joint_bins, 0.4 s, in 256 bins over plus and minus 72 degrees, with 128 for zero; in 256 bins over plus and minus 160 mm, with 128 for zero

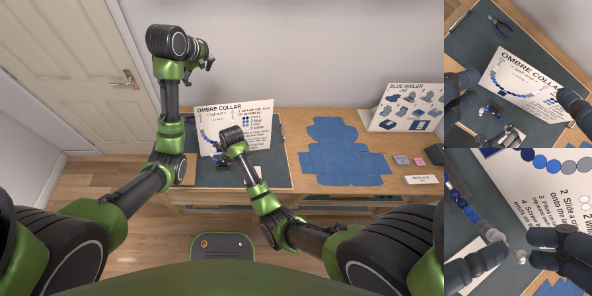R joints -26 9 95 3 -107 48, 542 -56 981, 54 -21 -81, 76 -29 58, 15, tips 0 -17 129, 12 15 130, -12 16 131. L joints -11 37 113 20 -97 141, 666 96 1328, 41 8 -91, 56 -81 18, 72, tips 0 45 145, 12 -43 147, -12 -44 146. Torso joints 780. Base. Camera 102 1 1769, 50 1 -87, 1 -100 0

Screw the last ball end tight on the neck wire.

134 137 118 146 121 152 31 128 128 128 128 128 128 128 128 128 128 128 128 128 128 128 145 128 128 128 128 128 128 128 128 128 128 128 128 128
